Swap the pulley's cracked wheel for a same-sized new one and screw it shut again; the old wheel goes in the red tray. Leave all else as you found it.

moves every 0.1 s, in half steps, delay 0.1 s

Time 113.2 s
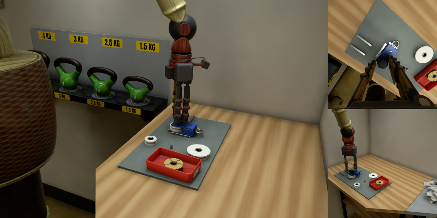C523 R520593467500600500527500404042e461436462

hold
hold
R497496499
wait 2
R497496499500454500500
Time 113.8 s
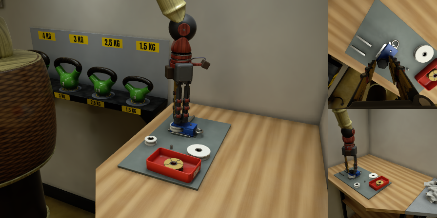C523 R520593466500600500526500403042e461436461

R497496499500406500500
R496496500500390500500
R496496500500390500500
R497496499502390499500
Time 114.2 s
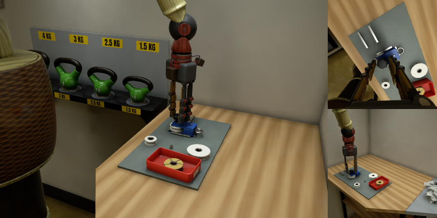C523 R520593466500600500579500439042e461436461

R498496501502390499500
R497496499499390498500
R496496500499390498500
R496496500500390500500
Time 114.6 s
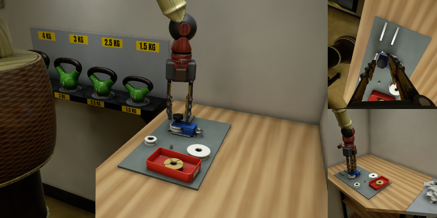C523 R520593466501600500598499518042e461436461

R498496501500390500500
R500498500502390499500
R497498499502390499500
R497496497500388500500
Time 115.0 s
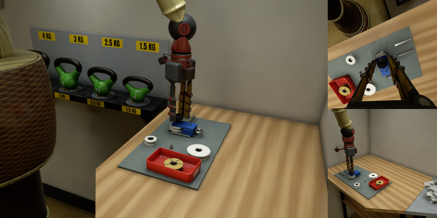C523 R520593466500600501553499585042e461437461

R496494500500388500500
R496496501500390500500
R497496499500390500500
R497496499500390500500
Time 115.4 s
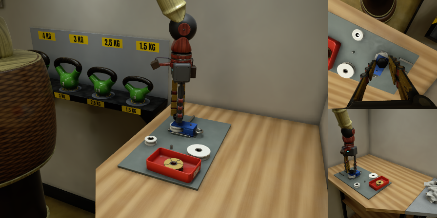C523 R520593466500600500473500596042e461437461

R497496499502390499500
R497498499502390499500
R497496499501390497500
R498496501499390498500
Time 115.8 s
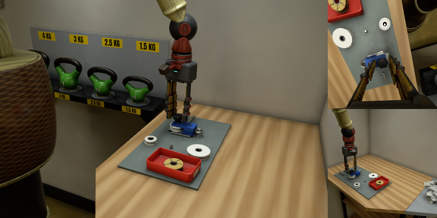C523 R520593466500600501411499545042e461437461

R498496501500390500500
R496496501500390500500
R497496499502390499500
R497496499502390499500
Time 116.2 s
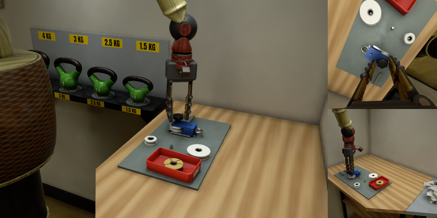C523 R520593467500600500407500464042e461437461

R497496499501390497500
R497496499499388498500
R496496500500396500460
R496496501500432500460
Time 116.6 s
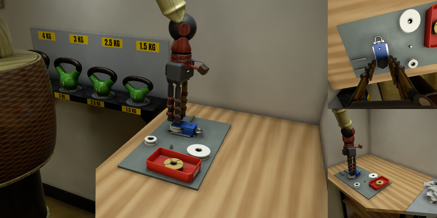C523 R520593466500600500464500407042e460437461

R497498499500472500460
R497496499500492500500
R497496499500506500500
R498496501500546500461
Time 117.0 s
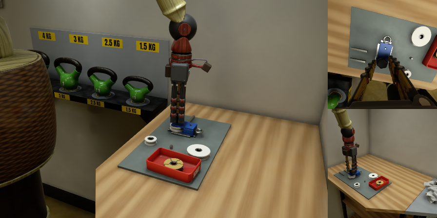C523 R520593466500600500485500401036e460437461

R496498500500588500500
R496496500500608500500
R496496500500612500500
R496498501500612500500
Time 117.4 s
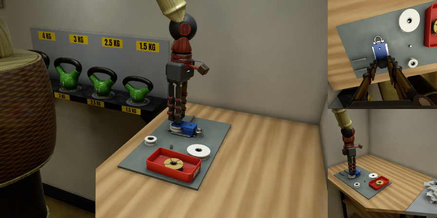C523 R520593466500600500428500431032e460437461

R496498501500610500500
R498498501500610500500
R498498501500612500500
R498498501500612500500
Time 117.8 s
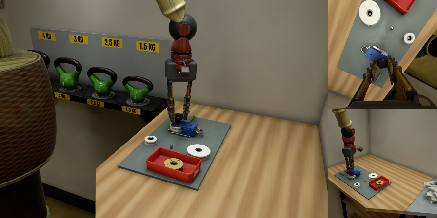C523 R520593466500600500400500507031e460437461

R498498501500610500500
R498498501500610500500
R498498501500612500500
R498498501500612500500
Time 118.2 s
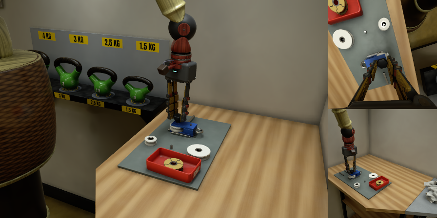C523 R520593466500600500438500579031e460437461

R498498501501610502500
R498498501503610501500
R498498501502612499500
R498498501500612500500
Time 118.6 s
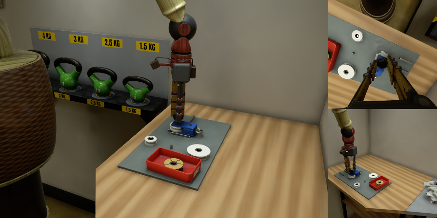C523 R520593466500600500517500599031e460437461

R500498500500612500500
R500498500500610500500
R499498498500610500500
R499498498500612500500
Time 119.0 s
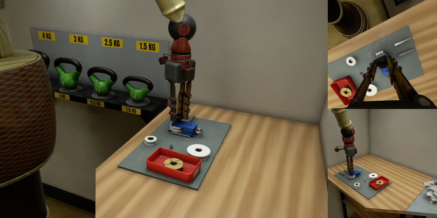C523 R520593466500600500585500553031e460437461

R497498499500612500500
R497498499500610500500
R497498499499610503500
R497498499499612503500
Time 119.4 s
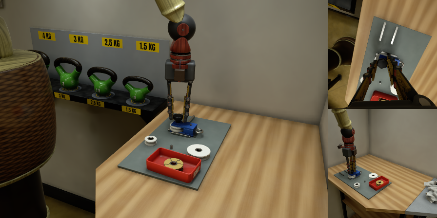C523 R520593466501600500596499473031e460437461

R497498499500612500511
R497498499500610500500
R497498499501604502500
R497498499501566502500
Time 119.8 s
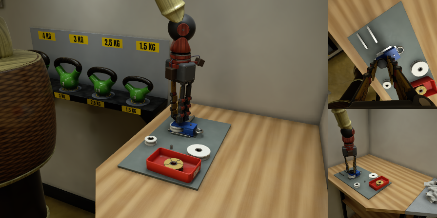C523 R520593466501600500545500411031e460437461

hold
hold
hold
hold
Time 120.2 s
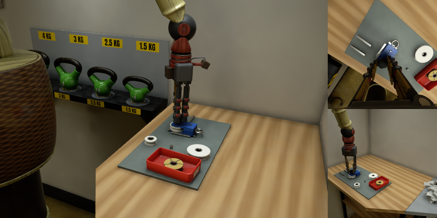C523 R520593466500600500527500404033e460438461

R498496501500500500500
hold
hold
hold
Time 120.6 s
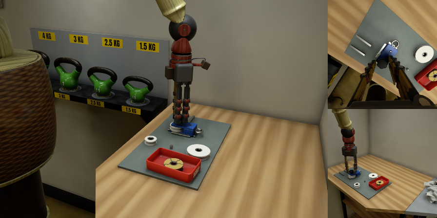C523 R520594466500600500527500404042e460438461

R497496499500454500500
R497496499500408500500
R497496499502390499500
R496496500502390499500
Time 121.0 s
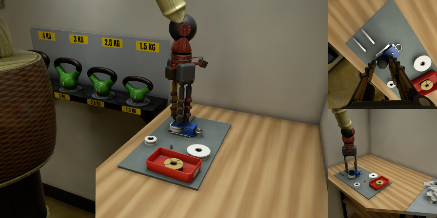C523 R520594466500600500565500424042e460438461

R496496500500390500500
R497496499500390500500
R498496501500390500500
R497496499502390499500
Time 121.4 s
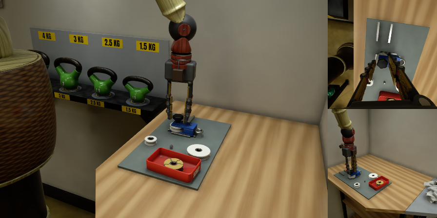C523 R520593466500600500600500497042e460438461

R497496499502388499500
R497496499500388500500
R497496499500390500500
R498496501502390499500
